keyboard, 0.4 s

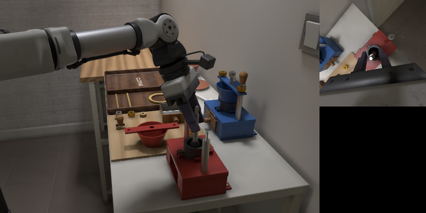R 85 321 574, 39 91 -15, -36 0 -93, 34. Camera 1328, 0 44 90, 100 1 0

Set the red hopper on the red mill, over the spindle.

> a6 r14 w2
